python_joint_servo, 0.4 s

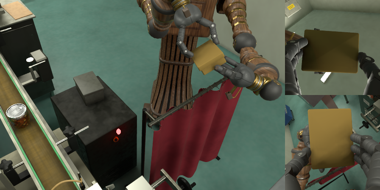R joints 80 -17 71 19 -107 109, 722 34 665, 52 52 -68, 30 -85 -42, 77, tips 0 -51 145, 23 42 146, 0 43 146, -23 50 146. L joints 74 5 28 -64 91 -10, 756 84 629, -2 -92 40, 92 13 36, 105, tips 0 59 146, 23 -55 148, 0 -64 147, -23 -87 141. Torso joints 659. Camera 1470 -81 1171, -70 -7 -71, -12 99 2
right.servo_j([1.391, -0.303, 1.236, 0.328, -1.872, 1.903])
right.gripper.move(0.077)
right.move_thumb(0.000, -0.051, 0.145)
right.move_index(0.023, 0.042, 0.146)
right.move_middle(0.000, 0.043, 0.146)
right.move_ring(-0.023, 0.050, 0.146)
left.servo_j([1.287, 0.091, 0.480, -1.125, 1.590, -0.176])
left.gripper.move(0.105)
left.move_thumb(0.000, 0.059, 0.146)
left.move_index(0.023, -0.055, 0.148)
left.move_middle(0.000, -0.064, 0.147)
left.move_ring(-0.023, -0.087, 0.141)
torso.move(0.659)

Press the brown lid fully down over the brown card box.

right.servo_j([1.326, -0.327, 1.329, 0.285, -1.849, 1.912])
right.gripper.move(0.062)
right.move_thumb(0.000, -0.040, 0.145)
right.move_index(0.023, 0.041, 0.146)
right.move_middle(0.000, 0.041, 0.146)
right.move_ring(-0.023, 0.038, 0.146)
left.gripper.move(0.090)
left.move_thumb(0.000, 0.045, 0.148)
left.move_index(0.023, -0.052, 0.148)
left.move_middle(0.000, -0.046, 0.149)
left.move_ring(-0.023, -0.089, 0.140)
